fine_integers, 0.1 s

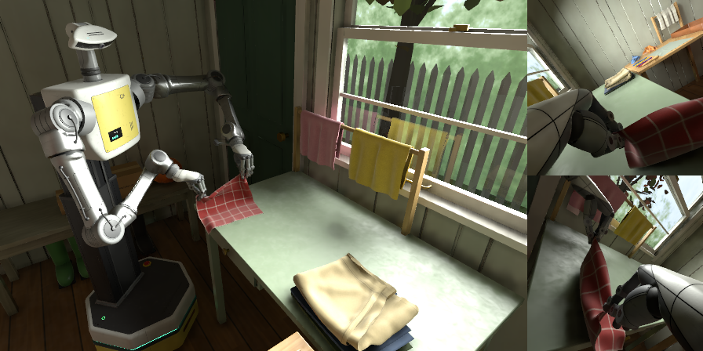R 423 29 897, 25 4 -97, 95 17 26, 0, tips 20 57 130, 29 59 137, 5 41 130, -11 46 128. L 567 189 927, 16 -28 -95, -72 62 -30, 0, tips 18 -46 135, 27 -54 136, 6 -52 135, -11 -51 132. Base. Camera 977 -1031 1598, -22 86 -46, 97 24 -2
42271,2936,89710,19031,22669,2955,0,1999,5731,13029,2932,5937,13721,540,4119,12953,-1145,4608,12818,56650,18942,92749,-12565,27985,-5020,0,1769,-4566,13455,2699,-5402,13573,633,-5165,13532,-1142,-5124,13170,0,0,0

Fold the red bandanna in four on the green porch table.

41977,3184,89337,19040,22681,2963,0,2344,8466,11253,1745,2840,12222,543,3945,12841,-1144,4595,12809,56358,19218,92332,-12600,27985,-5177,0,2290,-8683,11041,1792,-2957,12279,564,-3890,12835,-1143,-5119,13171,-4,-1,-2
